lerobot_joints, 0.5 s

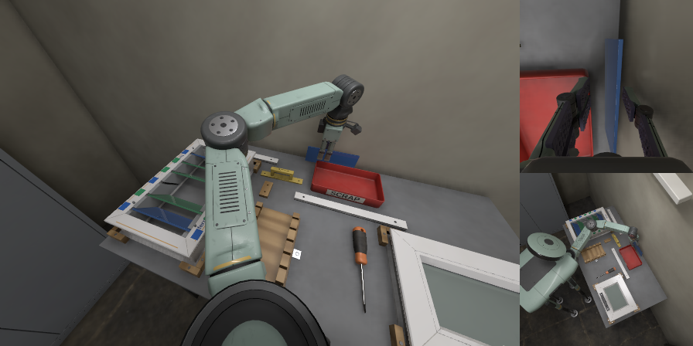R joints -13 106 87 82 82 87 44, 769 -298 75, 17 -8 -98, 90 -39 19, 43. Torso joints 575. Base. Head -4 44. Camera 238 -6 488, 72 -5 -70, -7 -100 0
{"j1.pos": -13.5, "j2.pos": 105.8, "j3.pos": 86.6, "j4.pos": 82.0, "j5.pos": 82.4, "j6.pos": 87.4, "j7.pos": 44.1, "grip.pos": 36, "t1.pos": 574.8, "forward.pos": 0.0, "left.pos": 0.0, "turn_left.pos": 0.0, "pan.pos": -3.9, "tilt.pos": 44.1}

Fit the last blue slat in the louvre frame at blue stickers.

{"j1.pos": -13.3, "j2.pos": 106.0, "j3.pos": 86.9, "j4.pos": 82.1, "j5.pos": 82.6, "j6.pos": 87.6, "j7.pos": 44.0, "grip.pos": 0, "t1.pos": 574.8, "forward.pos": 0.0, "left.pos": 0.0, "turn_left.pos": 0.0, "pan.pos": -3.8, "tilt.pos": 44.0}
